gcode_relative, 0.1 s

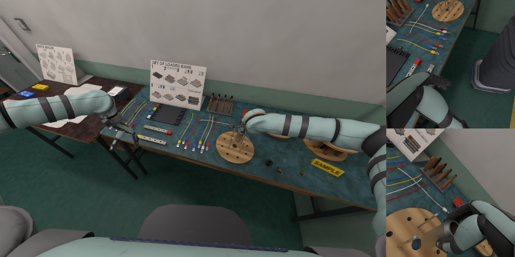R 505 -218 148, 0 0 -100, 96 -26 0, 27, tips 13 18 105, 21 57 106, 6 59 105. L 360 310 190, -61 20 -77, -54 60 59, 81, tips 13 10 103, 20 -89 104, 6 -89 105. Base. Head 3 49. Camera 81 4 659, 65 3 -76, 5 -100 0

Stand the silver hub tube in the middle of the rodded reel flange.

T1 G91 G1 X-0.6 Y0.5 Z-10.1 A0.0 B0.0 C0.0 S12.2
